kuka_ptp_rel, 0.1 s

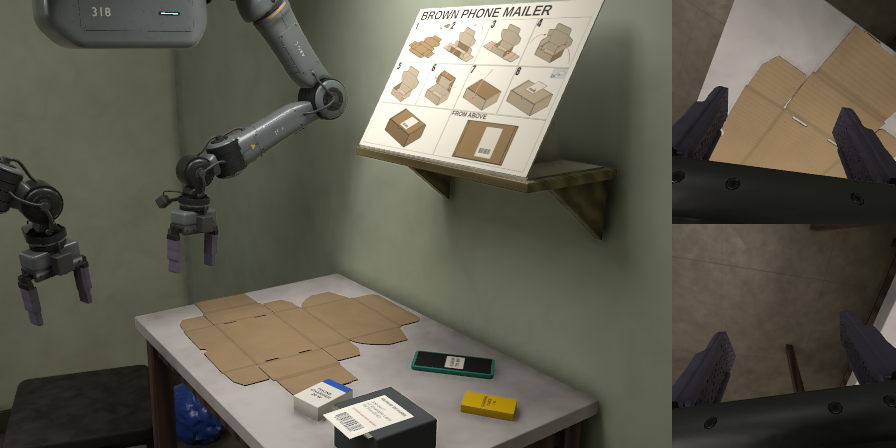R joints -20 39 -29 109 -52 -56 72, 175 -216 136, -4 10 -99, -34 93 10, 94. L joints 4 41 -91 113 -2 -66 113, 64 92 135, 3 -10 -99, -34 94 -10, 94. Torso joints 738. Base. Camera 1471 -464 616, -80 54 -25, 56 83 0

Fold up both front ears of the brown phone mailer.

SET_base({forward 1.4, left -1.6, turn_left 1.00})
